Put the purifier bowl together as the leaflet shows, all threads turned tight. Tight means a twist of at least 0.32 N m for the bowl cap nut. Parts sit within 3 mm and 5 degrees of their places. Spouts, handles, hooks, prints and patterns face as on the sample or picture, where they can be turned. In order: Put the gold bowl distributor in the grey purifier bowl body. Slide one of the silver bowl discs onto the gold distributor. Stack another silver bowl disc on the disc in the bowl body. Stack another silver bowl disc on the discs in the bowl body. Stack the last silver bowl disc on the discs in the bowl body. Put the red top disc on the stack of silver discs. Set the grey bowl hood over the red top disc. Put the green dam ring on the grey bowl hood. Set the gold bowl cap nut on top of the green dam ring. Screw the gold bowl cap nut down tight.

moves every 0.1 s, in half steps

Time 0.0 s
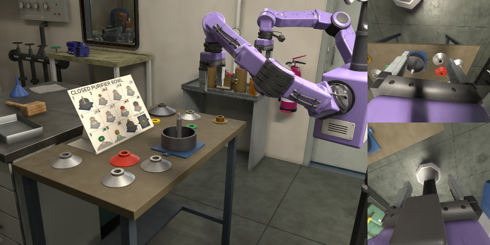C521 R593580646500600500565500576094e677530653 L524582551500600500436500423094e560558481

R500502500 L500502500
B504500504
B514500513
B527501527
R491506503 L492506503 B540501540
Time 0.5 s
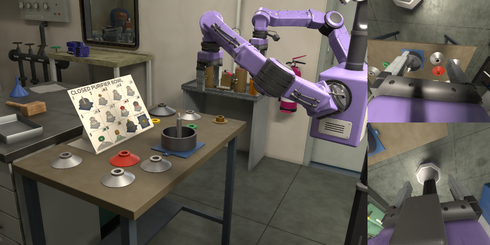C521 R583579646499600500560500580094e669530657 L520581547499600500440500420094e559558480

B550502549
R490506501 L492508500 B557503556
B561504561
L501502496 B563504561
B560503557
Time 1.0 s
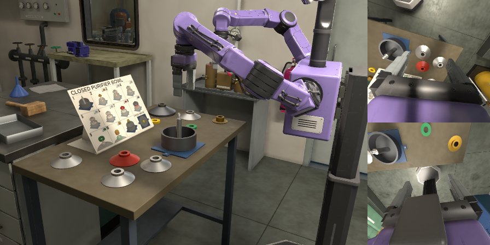C521 R537580643500600500542500591094e621530671 L497582532500600500459500409094e551558475

B554503552
B546502545
B536502535
B523501521
L508498500 B509501508
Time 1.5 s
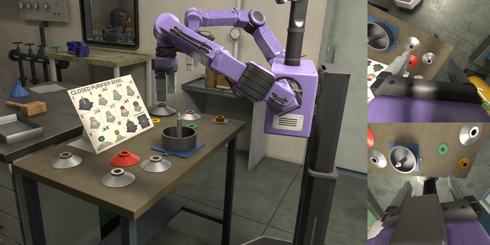C521 R509580635501600500529500596094e585530675 L484583521500600500471500404094e546558471

R510498502 L508498504
L508496504
hold
hold
hold
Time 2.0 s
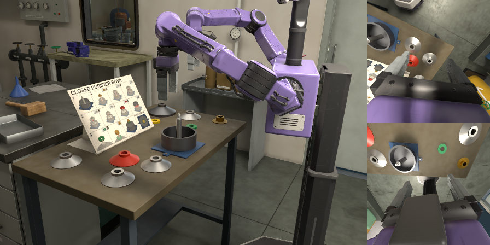C521 R511580636500600500529500596094e585530675 L485582521500600500471500404094e546558471

R513510517500504498468 B500500500
R534514536498510494500
R557524563494520490500
R572534582493528484500
R578542596491534482500
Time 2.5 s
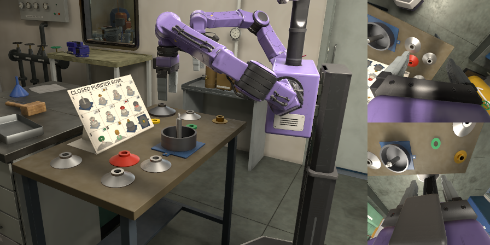C521 R520583646505600497540501592062e591531682 L485582521500600500471500404094e546558471

R581544604491538480500
R583544608489540479500
R583544610489540479500e575536568
R583546610487540479500e577544566
R581546608487538479500e577560570
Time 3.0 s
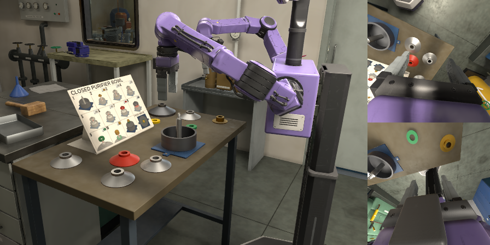C521 R535592667516598486563501578062e605538697 L485582521500600500471500404094e546558471

R579546600487536481500e577572568
R576546590487534483500e573584566
R569550575489530485500e564582553
R557560559489526487500
R544576544489526487500
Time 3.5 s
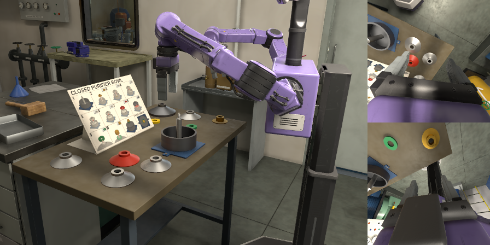C521 R548600682521594474577500564062e619553709 L485582522500600500471500404094e546558471

R533594532486526489500
R521612521484528489500
R513626513483530487500
R508634506481532487500
R504636500480532489500
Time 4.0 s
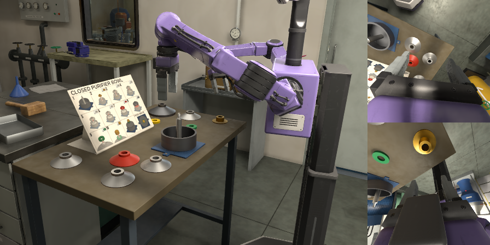C521 R552624686522588458589500546062e624567714 L485582521500600500471500404094e546558471

R502626498482528491500
R502610498484524493500
R500584498488516495500
R500560498
R500536500
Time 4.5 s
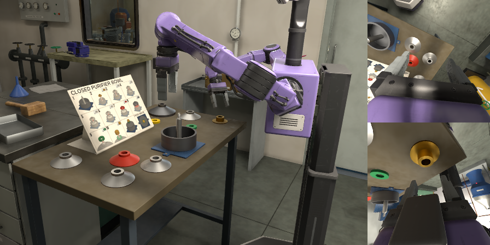C521 R553642686520583448594499534062e623573716 L485582522500600500471500404094e546558471

hold
hold
hold
hold
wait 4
R498518498
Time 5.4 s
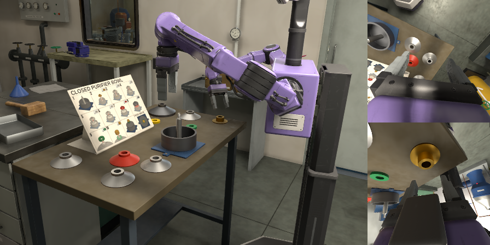C521 R553644686519583448594500534062e622574716 L485582521500600500471500404094e546558471

R498536498
R498552498
R500560498
R500556500
R500546500
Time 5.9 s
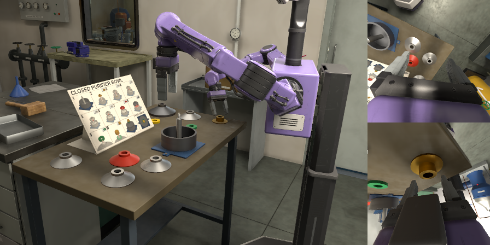C521 R552653686520583447594499534062e619574716 L485582521500600500471500404094e546558471

R500530500
hold
hold
R500504500
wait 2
R500502500500500502463
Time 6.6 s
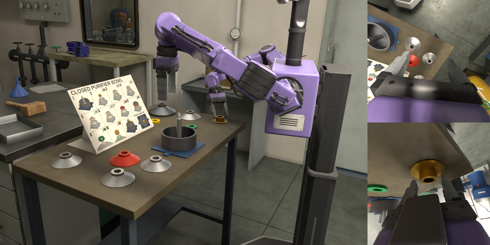C521 R552656686519583448594500534062e618575716 L485582521500600500471500404094e546558471

hold
hold
hold
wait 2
R502480500 L486508503500506498468
R502454500 L470516507498514496500
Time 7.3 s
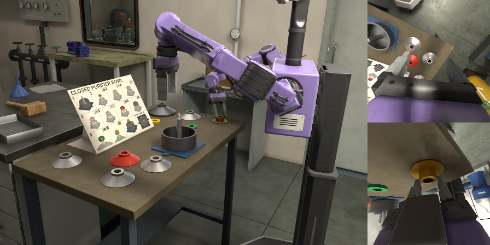C521 R553656686519583448594500534043e618575716 L485582522500600500470500405076e545557472

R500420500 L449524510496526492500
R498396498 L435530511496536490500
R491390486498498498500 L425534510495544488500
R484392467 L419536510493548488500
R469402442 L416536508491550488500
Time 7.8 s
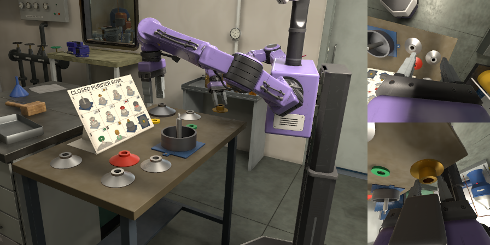C521 R552637684519583447594500534043e623573716 L473587524507600496449500414062e537553482

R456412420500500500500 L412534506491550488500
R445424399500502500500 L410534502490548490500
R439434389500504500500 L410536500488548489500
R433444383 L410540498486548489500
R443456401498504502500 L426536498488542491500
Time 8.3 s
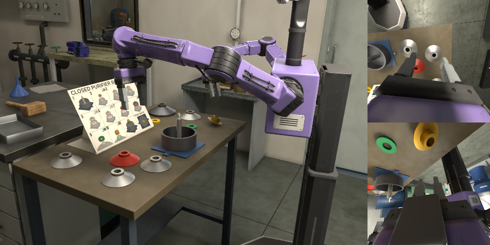C521 R541622666519583448594500534025e612562712 L455594524514598486424501435062e525552502

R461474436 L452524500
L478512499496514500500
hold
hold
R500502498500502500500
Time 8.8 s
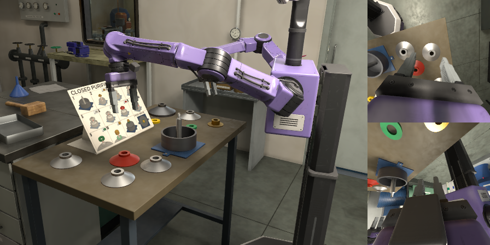C521 R536618658518583447595501533025e606559710 L449597524513597481417501445062e521554509

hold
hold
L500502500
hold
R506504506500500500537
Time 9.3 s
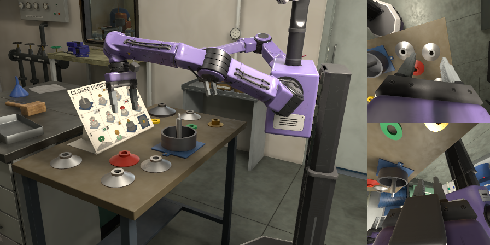C521 R536618657518583447595500532025e606559710 L449597524513597481416500445062e521554509

R515510523502500500500
R528518541504500500500
R541528560504502500500
R545536568
R537544562500504500500
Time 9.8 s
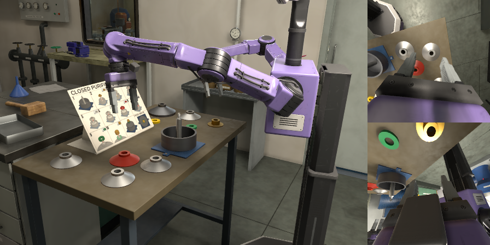C521 R542622665517584448595500531062e613563713 L449597524513597481416500445062e521554509

R526554549500504500500
R515566531498504500500
R507576518498500498500
R504584508498494498500
R502582504498492498500
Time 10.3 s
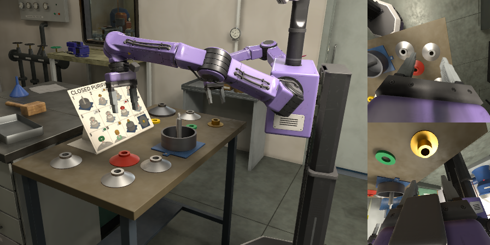C521 R545633672516583447596500530062e616569715 L449597524513597481416500445062e521554509

R502568502500492500500
R500548500
R500528500
hold
hold
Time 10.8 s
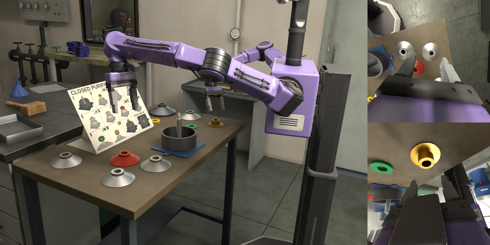C521 R545643672519583447594500534062e613570714 L449597524513597481416500445062e522554509

hold
hold
R500518500
R502534500
R502552500
R500562500
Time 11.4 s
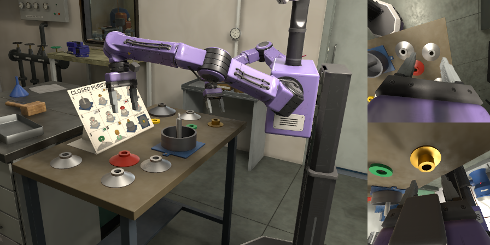C521 R545647672519583448594500534062e612571715 L449597524513597481416500445062e521554509

R500558500
R500548500
R500532500
hold
hold
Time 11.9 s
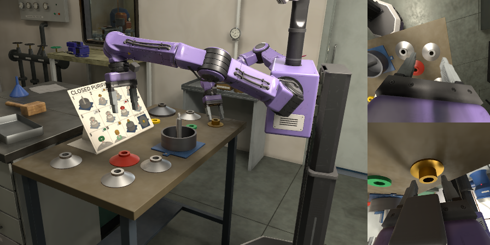C521 R545656672519583447594500534062e608573714 L449597524513597481416500445062e521554509

hold
hold
R500502500500500500463
hold
hold
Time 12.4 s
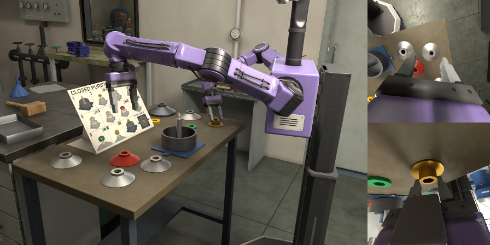C521 R545656672519583447594500533043e608573714 L449597524513597481416500445062e521554509

hold
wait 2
R500478500 L492518498498506498500
R500454500500498500500 L484534497494514498500
R500420500 L474556497490524496500
R498398498 L468570496486534493500
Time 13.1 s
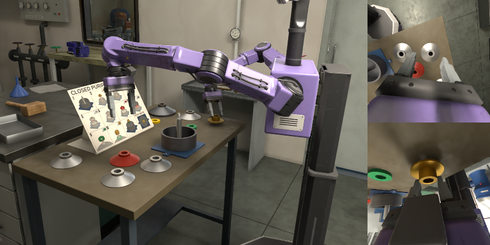C521 R545648673519583448594500534043e611571715 L447602524513596477412500452062e520556512

R493390486 L466576494484538493500
R485392473 L466578494482540493500
R472402451 L472582495480542495500
R461410428498502500500 L480586495480544495500
R450420408 L488590495480546497500
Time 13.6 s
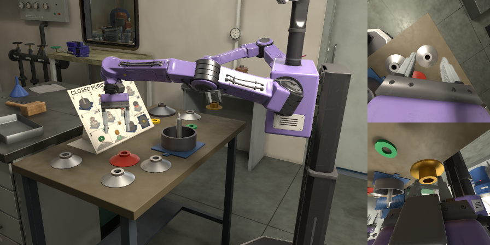C521 R540629665519583448594500534043e611565713 L441618523509592461402500478062e516564518

R441428395498504500500 L492592496478546497500
R435436389500504500500 L496594496478546499500
R429438389500506500500e416450452 L496592498478544499500
R423438392 L498584500482542501500
R419438394498506500500 L498572500484536501500
